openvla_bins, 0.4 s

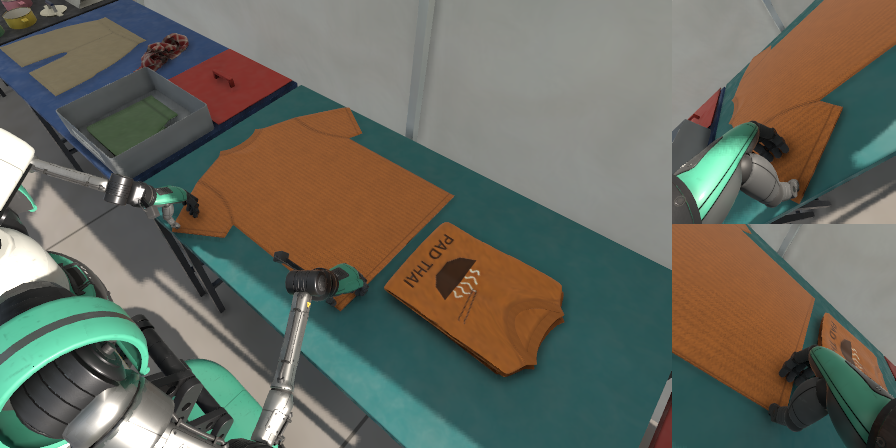R 12 170 1004, 5 64 77, 68 -59 44, 41, tips 15 19 124, 21 75 125, 4 75 125, -12 76 122, -28 77 109. L -431 -14 1179, 5 63 77, -67 59 -45, 41, tips 15 -19 124, 21 -75 125, 4 -75 125, -12 -76 122, -27 -78 109. Base. Camera 902, -5 -63 -77

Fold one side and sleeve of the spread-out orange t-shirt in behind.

129 130 132 128 128 128 110 128 128 128 128 128 128 128 128 128 128 128 128 128 128 128 128 130 131 128 128 128 109 128 128 128 128 128 128 128 128 128 128 128 128 128 128 128 128 128 128
